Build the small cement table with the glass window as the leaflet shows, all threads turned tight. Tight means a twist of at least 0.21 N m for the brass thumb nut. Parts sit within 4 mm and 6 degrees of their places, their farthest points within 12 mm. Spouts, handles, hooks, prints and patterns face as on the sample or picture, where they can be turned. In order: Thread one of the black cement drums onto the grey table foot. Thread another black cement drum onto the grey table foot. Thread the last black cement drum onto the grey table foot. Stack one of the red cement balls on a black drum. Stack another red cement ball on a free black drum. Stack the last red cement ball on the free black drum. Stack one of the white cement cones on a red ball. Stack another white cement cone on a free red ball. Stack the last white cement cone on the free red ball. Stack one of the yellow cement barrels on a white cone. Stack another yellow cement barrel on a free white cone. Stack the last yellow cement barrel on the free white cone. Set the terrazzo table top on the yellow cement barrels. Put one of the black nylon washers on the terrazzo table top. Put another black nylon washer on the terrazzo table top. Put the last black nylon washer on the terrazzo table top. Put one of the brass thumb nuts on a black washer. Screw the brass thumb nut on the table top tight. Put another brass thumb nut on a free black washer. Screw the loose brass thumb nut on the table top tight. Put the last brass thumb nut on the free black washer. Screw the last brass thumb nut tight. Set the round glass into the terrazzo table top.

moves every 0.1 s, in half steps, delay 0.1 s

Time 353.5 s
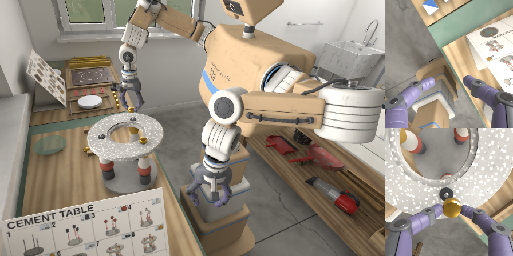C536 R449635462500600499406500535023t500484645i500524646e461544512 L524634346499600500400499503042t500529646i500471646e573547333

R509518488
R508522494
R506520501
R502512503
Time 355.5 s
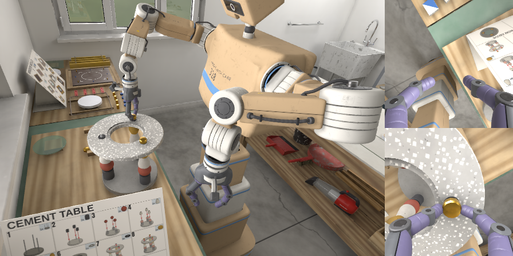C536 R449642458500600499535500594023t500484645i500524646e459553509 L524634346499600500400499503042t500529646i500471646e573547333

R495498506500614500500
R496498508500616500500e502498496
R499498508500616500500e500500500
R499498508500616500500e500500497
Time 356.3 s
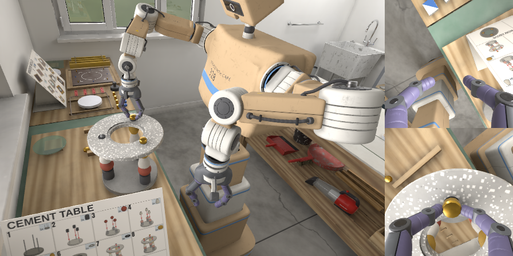C536 R448642460499600499585500447023t500484645i500524646e459553510 L524634346499600500400499503042t500529646i500471646e573547333

R504498509500614497500e499504498
R506498508500614497500e500500497
R508498507499616498500e500502497
R508496507500616500500e500502497
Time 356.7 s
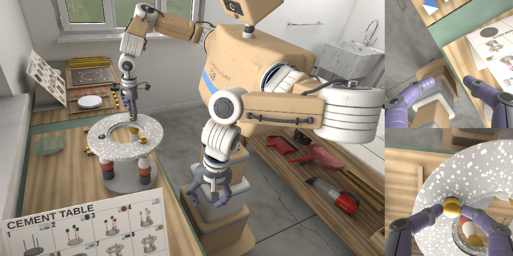C536 R448642460500600499527500404023t500484645i500524646e458553511 L524634346499600500400499503042t500529646i500471646e573547333

R508496504499612498500e502498493
R510498503499616498500e501500494
R508496501499616498500e499506496
R507496500499614498500e501504494
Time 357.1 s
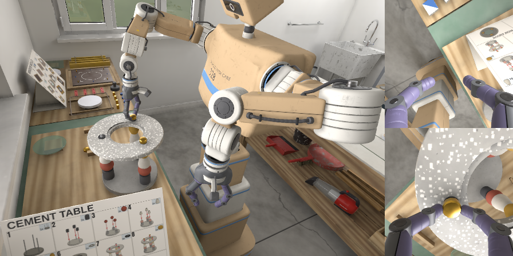C536 R449642461500600500447500415023t500484645i500524646e458553511 L524634346499600500400499503042t500529646i500471646e573547333

R507496500500606500500
R506496501500568500500
hold
R503496500498504501500
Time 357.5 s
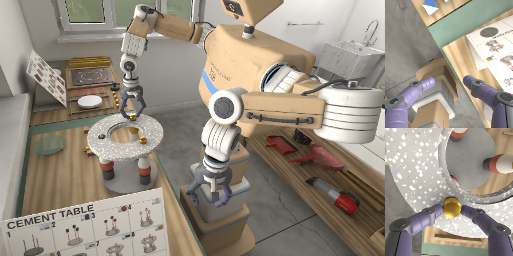C536 R450642460500600500412500452023t500484645i500524646e458554511 L524634346499600500400499503042t500529646i500471646e573547333

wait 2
Rt500513494i500477491
Rt500505499i500492498
Rt500499500i500501500
Rt500497500i500503500
R502498503t500496500i500504500
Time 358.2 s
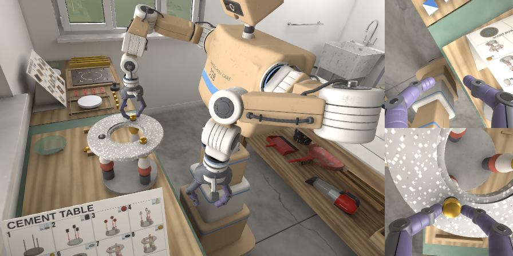C536 R450642460500600500412499452028t500482646i500526646e458554511 L524634346499600500400499503042t500529646i500471646e573547333

Ri500503500
Rt500498500
Rt500494500i500499500
R500498503t500494500
R497498500502500499500t500495500
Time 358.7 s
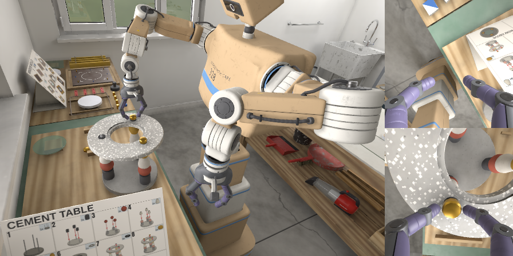C536 R450642460499600500412499452035t500476646i500528646e458554511 L524634346499600500400499503042t500529646i500471646e573547333

R496500498502492499500t500497500
R499498498501456502500
R501498502500416500500e507482490
R502498503500394500500
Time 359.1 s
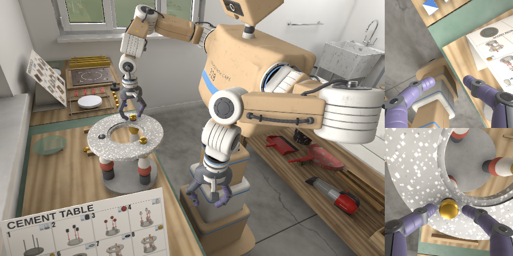C536 R449642459499600501424500434039t500472646i500527646e459552509 L524634346499600500400499503042t500529646i500471646e573547333

R501498504500388500500
R502498503500390500500
R500496503500388500500e512478489
R501496504500388500500
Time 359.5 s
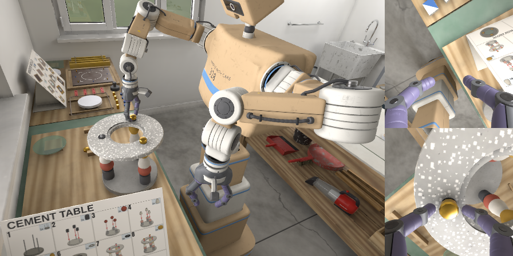C536 R449643459500600501506501400039t500472646i500527646e461548507 L524634346499600500400499503042t500529646i500471646e573547333

R502496503500390500500
R502498503500390500500
R502498503500390500500
R501498504500388500500e502500493
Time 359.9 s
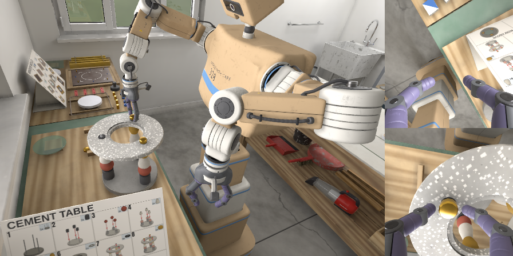C536 R449642459499600500575501434039t500472646i500527646e463544506 L524634346499600500400499503042t500529646i500471646e573547333

R502498503502388499500
R502498503502388499500e498508497
R501496502500388500500
R501498504500390500500e499504498
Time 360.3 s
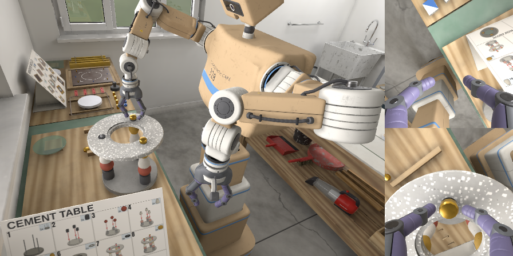C536 R449642459500600501600500500039t500472646i500527646e463544506 L524634346499600500400499503042t500529646i500471646e573547333

R502498503500390500500e499506498
R502498503500388500500
R502498503500388500500e499504498
R502498503500390500500
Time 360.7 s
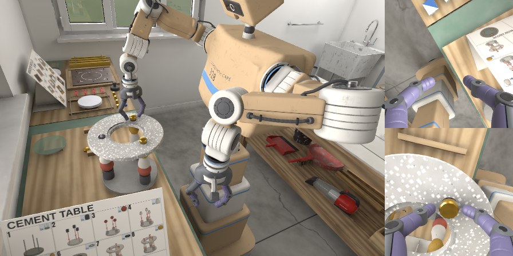C536 R449642459499600501569500573039t500472646i500527646e463544506 L524634346499600500400499503042t500529646i500471646e573547333

R501498504500390500500e499504496
R501496504500390500500
R502498503500392500500e499506496
R502498503500390500500e498508497
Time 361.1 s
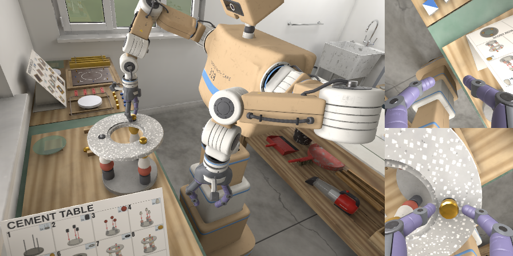C536 R449642460499600501496499600039t500472646i500527646e463544506 L524634346499600500400499503042t500529646i500471646e573547333

R502498503500388500500
R500498503500386500500e499504496
R501498502502388499500
R502498503502392499500
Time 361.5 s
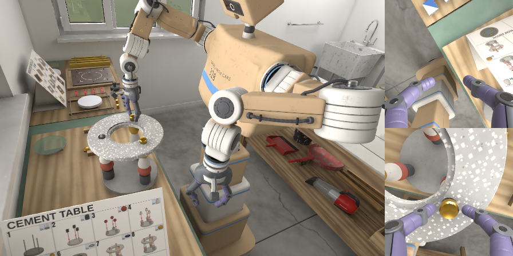C536 R449643459499600500424499565039t500472646i500527646e463544506 L524634346499600500400499503042t500529646i500471646e573547333

R502496503500398500500
R501496504499432498500
R501498504499474498500
hold
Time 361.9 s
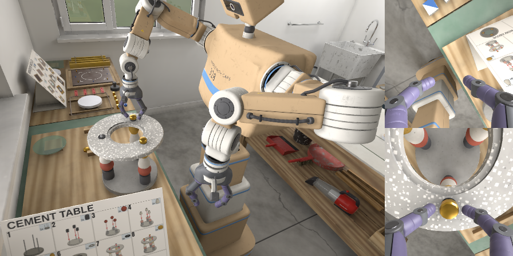C536 R449642460500600501401500511039t500472646i500527646e464542505 L524634346499600500400499503042t500529646i500471646e573547333

hold
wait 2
Rt500504500i500496500
hold
Ri500496501
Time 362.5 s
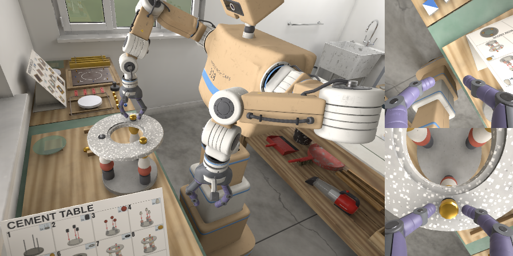C536 R449642460500600501401500511035t500474646i500526646e464542505 L524634346499600500400499503042t500529646i500471646e573547333

Rt500504501i500496501
Rt500504500i500496500
Rt500502500i500499500
Rt500504498i500492497
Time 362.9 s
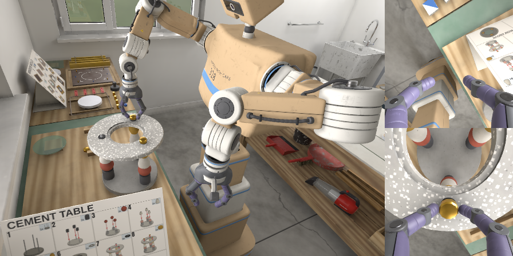C536 R449643460500600501401500511024t500479645i500519646e464542505 L524634346499600500400499503042t500529646i500471646e573547333

Rt500510496i500484494
Rt500514495i500478492
Rt500515494i500478491
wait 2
R502496503500524500500t500515495i500479492
R502496503500566500500t500514495
R502496503498598501500
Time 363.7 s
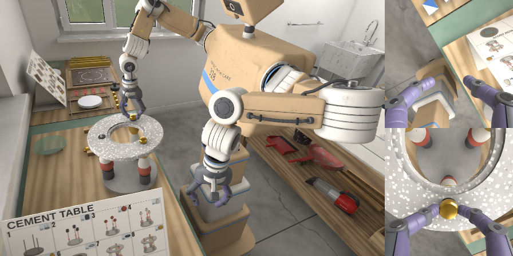C536 R449643460500600501403500524024t500479645i500520646e464543505 L524634346499600500400499503042t500529646i500471646e573547333

R502496503498608501500
R502496503500608500500
R502496503500610500500
R502496503500610500500t500513496i500480493
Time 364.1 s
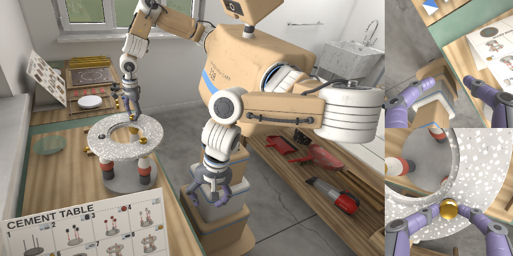C536 R449643460500600500447500585024t500479645i500520646e461547508 L524634346499600500400499503042t500529646i500471646e573547333

R502496503500610500500
R502496503500610500500t500512496
R502496503500612500500i500481493
R501496502501608502500t500511496i500483494
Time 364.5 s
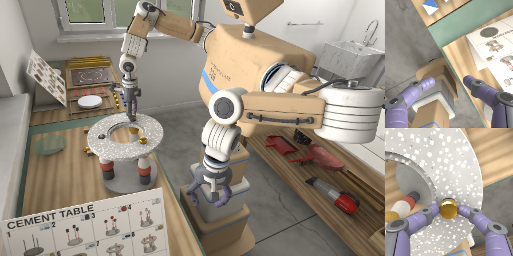C536 R449643460500600500524500597024t500479646i500520646e459552509 L524634346499600500400499503042t500529646i500471646e573547333

R502496503501610502500t500510496i500485494e501504494
R502496503498608501500t500509497i500485495
R502496503498610501500i500486495e502496496
R502496503500612500500t500508497
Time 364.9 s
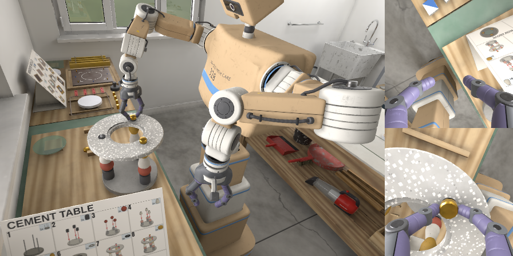C536 R449643460500600500586500550024t500479646i500520646e459553509 L524634346499600500400499503042t500529646i500471646e573547333

R501496502500610500500i500487495e502498493
R500496503498610501500
R501496504498608501500e502496496
R502496503500608500500
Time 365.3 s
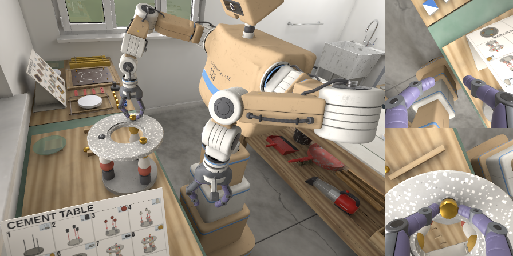C536 R449643459500600500596501473024t500479646i500520646e459553509 L524634346499600500400499503042t500529646i500471646e573547333

R502496503500610500500t500509497i500485495e502498493
R501496504500610500500
R501496504500608500500t500511496i500484494e504494495
R501496504498608501500
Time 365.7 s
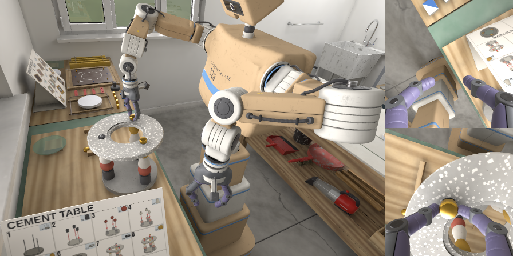C536 R449643459500600501548501412024t500479646i500520646e459553509 L524634346499600500400499503042t500529646i500471646e573547333

R502496503498610501500i500485494e502498496
R502496503500612500500t500510497
R502496503500610500500e502498493
R502496503500610500500
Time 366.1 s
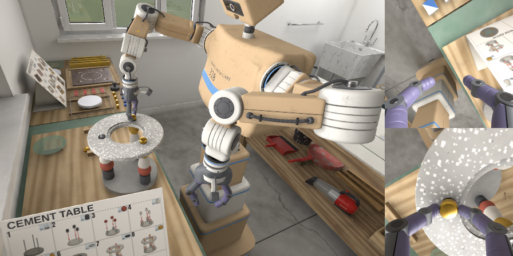C536 R449643459500600501462500408024t500479646i500520646e459553509 L524634346499600500400499503042t500529646i500471646e573547333

R502496503500610500500
R501496504498588501500
R501496504498542501500
R502496503
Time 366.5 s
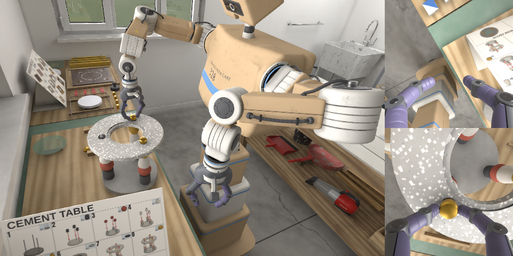C536 R449643459500600500418500443024t500479646i500520646e458555510 L524634346499600500400499503042t500529646i500471646e573547333

hold
R502496503500500500500
Rt500505499i500493498
Rt500500501i500499500
Rt500498500i500502500
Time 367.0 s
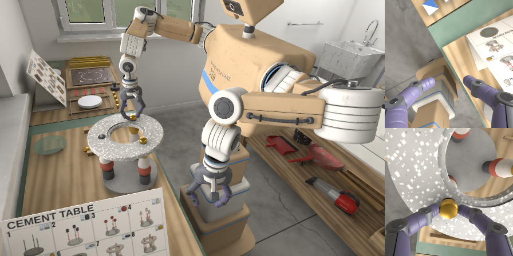C536 R449643459500600500417500445026t500478646i500520647e458555509 L524634346499600500400499503042t500529646i500471646e573547333

Rt500496500i500504500
Rt500494499i500506499
Ri500506500
Ri500504500
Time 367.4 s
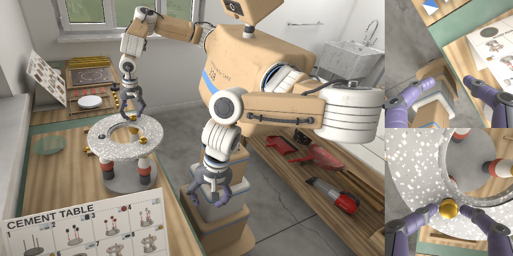C536 R449642459500600500417500445037t500472646i500526646e458555509 L524634346499600500400499503042t500529646i500471646e573547333

hold
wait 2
R502498503500476500500e504492492
R502498503500434500500
R501498504500404500500
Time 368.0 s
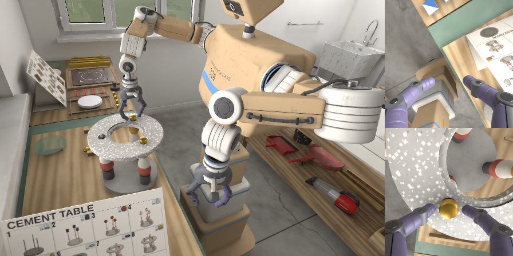C536 R449643459500600500430500428039t500471646i500527646e459554509 L524634346499600500400499503042t500529646i500471646e573547333

R501498504500392500500e508480491
R502498503500390500500
R502496503500392500500
R502496503500392500500
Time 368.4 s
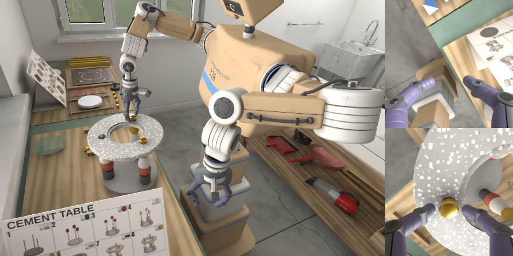C536 R449643460500600500492500400039t500471646i500527646e460550508 L524634346499600500400499503042t500529646i500471646e573547333

R502498503500392500500e510480487
R500498503500390500500
R500498503500390500500
R502498503500392500500
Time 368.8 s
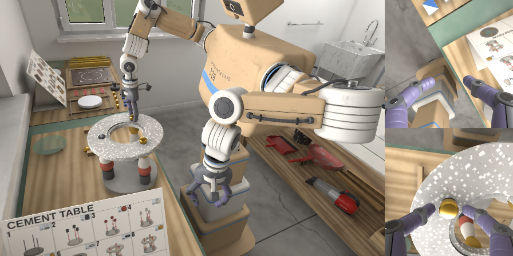C536 R449643459499600500565501424039t500471646i500528646e462545507 L524634346499600500400499503042t500529646i500471646e573547333

R502498503500390500500e504496492
R502496503500390500500e499504496
R502498503500394500500e499506496
R501498504500390500500e501504494
